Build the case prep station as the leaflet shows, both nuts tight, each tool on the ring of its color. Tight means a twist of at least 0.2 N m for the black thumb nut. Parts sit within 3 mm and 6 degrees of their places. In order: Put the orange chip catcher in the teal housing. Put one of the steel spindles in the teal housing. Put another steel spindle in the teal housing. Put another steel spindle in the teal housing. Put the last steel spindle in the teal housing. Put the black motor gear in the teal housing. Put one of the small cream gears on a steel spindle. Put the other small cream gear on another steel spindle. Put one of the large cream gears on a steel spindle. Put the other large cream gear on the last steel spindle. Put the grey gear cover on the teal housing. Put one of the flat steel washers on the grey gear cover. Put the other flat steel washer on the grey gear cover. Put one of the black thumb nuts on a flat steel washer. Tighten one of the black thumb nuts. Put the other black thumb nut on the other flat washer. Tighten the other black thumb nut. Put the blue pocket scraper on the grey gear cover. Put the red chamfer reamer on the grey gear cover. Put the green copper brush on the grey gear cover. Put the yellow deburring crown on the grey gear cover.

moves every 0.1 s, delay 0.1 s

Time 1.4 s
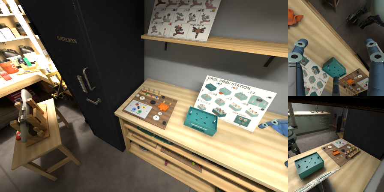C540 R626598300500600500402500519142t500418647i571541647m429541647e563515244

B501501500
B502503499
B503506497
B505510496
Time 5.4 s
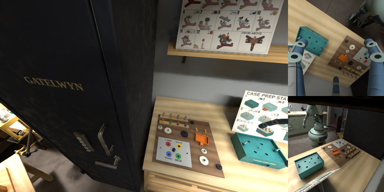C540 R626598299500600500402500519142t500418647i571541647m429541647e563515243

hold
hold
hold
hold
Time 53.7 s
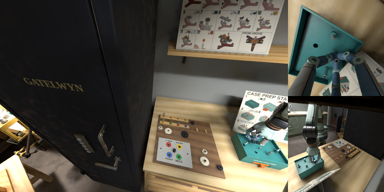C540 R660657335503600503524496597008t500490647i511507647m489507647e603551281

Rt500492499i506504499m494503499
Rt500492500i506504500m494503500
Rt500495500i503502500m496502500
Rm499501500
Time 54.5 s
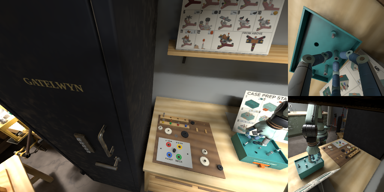C540 R659652335503600503524496597022t500481646i516510646m483510646e601549280

R477485511
R471489514
R465494516
R460496519
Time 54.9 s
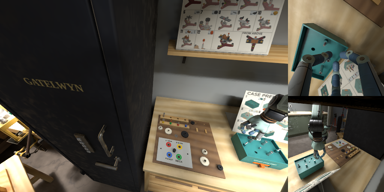C540 R649648340504600503524496597022t500481646i516510646m483510646e596545280

R456498521499500501500
R453499522
R452499523
R451500523500500501500
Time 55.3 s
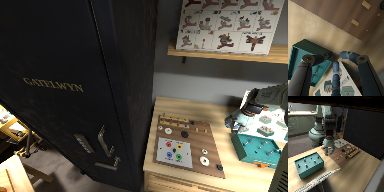C540 R629647349503600502524497597022t500481646i516510646m483510646e587542283

R451501523
R450501524
R450501524500500501500
R450502523
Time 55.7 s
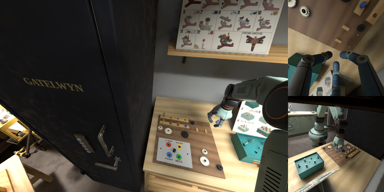C540 R604647360503600502524498597022t500481646i516510646m483510646e575541289

R451502523
R452501523500500501500
R452501523
R451501524500500501500
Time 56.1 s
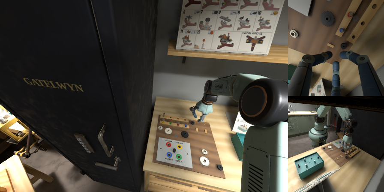C540 R583648370502600502524498597022t500481646i516510646m483510646e566543294

R451502523
R451502523499499501500
R451503523
R451504524500500501500
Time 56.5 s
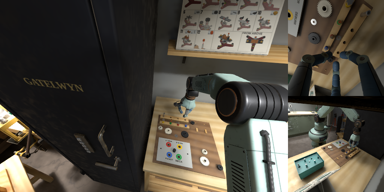C540 R564648378501600500524500597022t500481646i516510646m483510646e559548298

R454504522
R461505519
R465508516500500501500
R467511515
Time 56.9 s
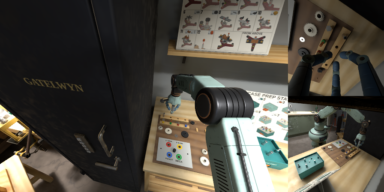C540 R545650387501600500524500597022t500481646i516510646m483510646e550556305

R475514512
R486517507
R496514503
R500507500
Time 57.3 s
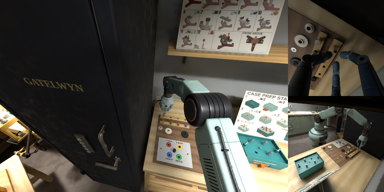C540 R536657391500600500524500597022t500481646i516510646m483510646e545564309

hold
R500500500
hold
R499504499t500499500i501500500m499500500
R498510497
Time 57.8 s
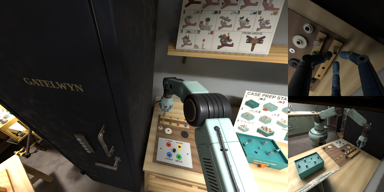C540 R536658391500600500524500597022t500481646i516510646m483510646e545565310

R498515497
R499516499
R500512500
R500505500
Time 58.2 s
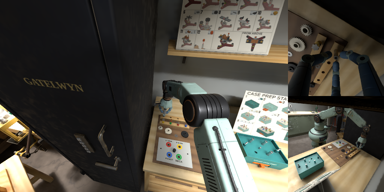C540 R535663390500600500524500597023t500480646i517510646m483510646e544567310

hold
hold
Rt500505500i497498500m504498500
hold
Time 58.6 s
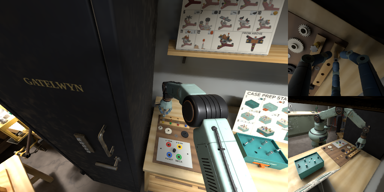C540 R535664390500600500524500597023t500480646i517510646m483510646e544567311

Ri497498500m504498500
Rt500505500i496498500m504497500
Rt500505500i497498500m504498500
Ri496498500m504497500
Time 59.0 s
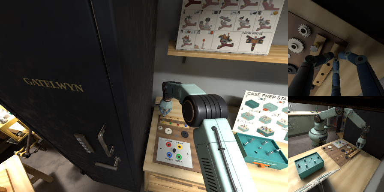C540 R535664390500600500524500597011t500487647i513507646m488507647e544567311

Rt500505500i496498500m505498500
Rt500501500i500499500m501500500
Rt500505497i494496496m507496496
Rt500509494i488493492m512492491
Rt500513493i484491490m516490489
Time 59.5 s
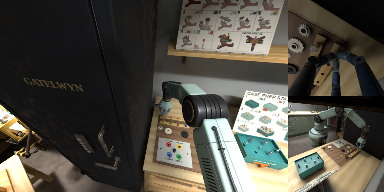C540 R535664390500600500524500597007t500489647i511506646m490506647e544567311

hold
R500496500m515493491
R500490500t500511494
R502485499m515494491
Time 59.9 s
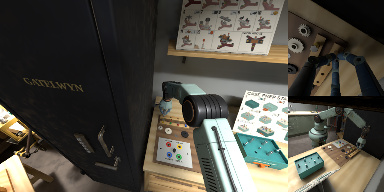C540 R535664390500600500524500597005t500491646i510507646m490504646e544567310

R505483497
R512483493
R522483487
R530485482
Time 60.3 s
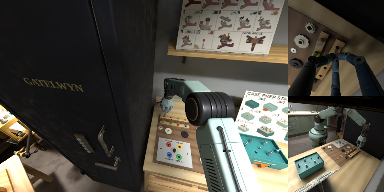C540 R539656388500600500524500597005t500491646i510507646m491504646e547559307

R535486479i486490490m515494491
R538488477
R542488475
R545489474
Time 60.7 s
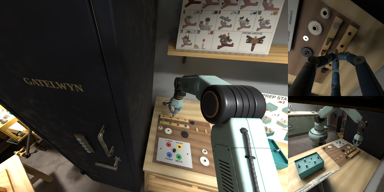C540 R553651380500600500524500597005t500491646i511507646m491504646e553551301

R546489472
R546490472
R546490472i486490491m515495492
R546491473
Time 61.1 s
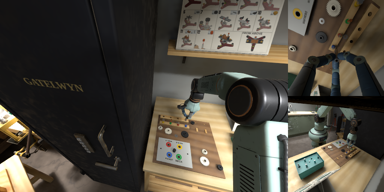C540 R573646368500600501524500597005t500491646i511507645m491505646e562542293

R546491473
R546491473
R546491473
R546491473
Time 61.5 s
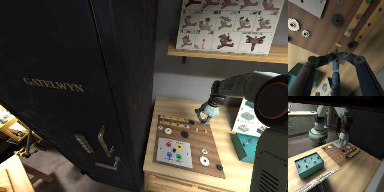C540 R593643357500600501524499597005t500491646i511506646m491505646e570536285

R546491473
R546491473
R546491472
R546491472
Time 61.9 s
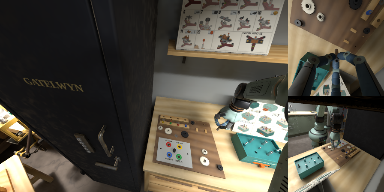C540 R616638344500600501524500597005t500491646i511506646m491505646e579533277

R546492473
R546495473
R546498472
R546503473
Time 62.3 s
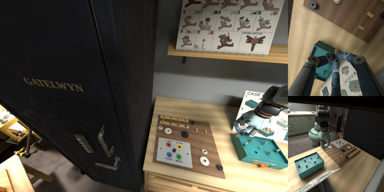C540 R636635332500600500524500597005t500491646i511506646m491505646e587533272

R545509474
R539517477
R529527483
R517529491
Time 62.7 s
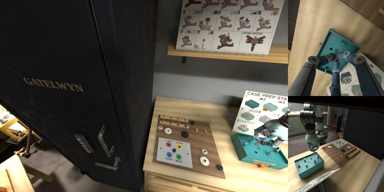C540 R653639323500600500524500597005t500491646i511506646m491505646e595537271

R506525496
R501516499
Rm515496492
hold
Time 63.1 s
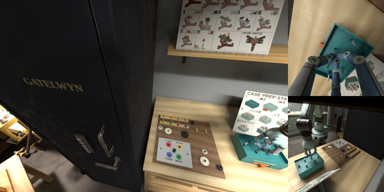C540 R658650320500600500524500597005t500491646i511506646m491505646e600542273

hold
R501500499501500501500
R502501498502500501500
R501503498
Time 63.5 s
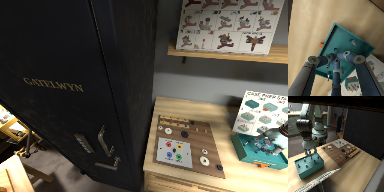C540 R658650320500600501524499597005t500491646i512505646m492507646e601542272

R500505500t501511494i483492490m513492492
R500505501
R500504500t501508496i484496492m509491494
R500504500t501507497i486498494m507492496
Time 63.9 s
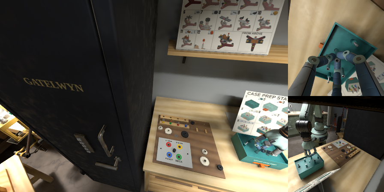C540 R658652320499600502524498597006t500491646i512503646m493508646e601542273

R500504500t501507497m507492495
R500505500t501507496
R500507500t501507496m510494494
R500508500
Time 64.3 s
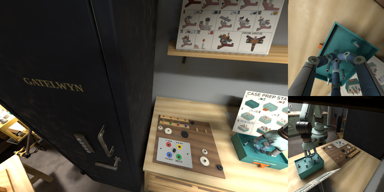C540 R658654320499600502524498597006t500491646i510507646m490505646e602543273

R500508500t501507496i489492493m512497494
R500506500
hold
Rt501507496
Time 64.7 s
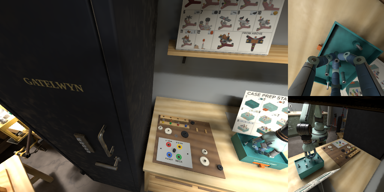C540 R658657320499600502524498597006t500491646i510507646m490505646e603544274

Rt501509496i487491492m514496493
Rt501507497i490493494m511496495
Rt500502499i496498498m504499498
Rt500499500i501501500m499501500
Rt500497500i503502500m497502500
Rt500495500i504502500m496503500
